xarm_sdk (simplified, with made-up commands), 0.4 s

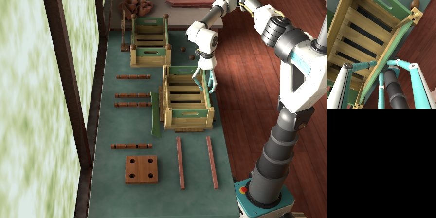R 225 -363 106, -9 2 -100, -94 33 9, 36, tips 0 -22 199, 22 13 200, -22 13 200. Base. Camera 949 829 1328, -27 -65 -71, -93 36 2
arm.set_servo_cartesian([224.7, -363.0, 106.1, 174.8, -0.4, -109.2])
arm.set_gripper_position(176)
arm.move_thumb(0.0, -22.2, 199.3)
arm.move_index(22.0, 13.3, 199.8)
arm.move_middle(-22.1, 13.0, 199.8)
base.move(0.0, 0.0, 0.0)

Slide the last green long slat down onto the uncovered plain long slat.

arm.set_servo_cartesian([225.6, -363.1, 130.1, 174.8, -0.6, -109.5])
arm.set_gripper_position(156)
arm.move_thumb(0.0, -22.0, 198.9)
arm.move_index(19.7, 11.5, 199.8)
arm.move_middle(-19.8, 11.2, 199.8)
base.move(-0.2, -0.1, 0.0)
